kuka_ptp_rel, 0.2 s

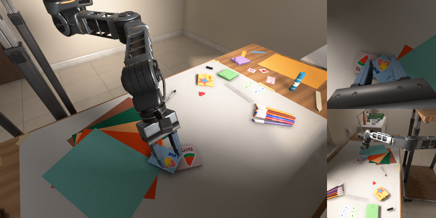R joints 61 95 93 56 100 65 -31, 345 -815 69, 2 -49 -87, -100 -1 -2, 46. Torso joints 89. Camera 216 -990 468, 38 60 -71, 83 -56 -2

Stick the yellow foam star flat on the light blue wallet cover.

PTP_REL {A1 -1.01, A2 2.01, A3 -0.83, A4 1.91, A5 -0.76, A6 1.43, A7 -0.70}
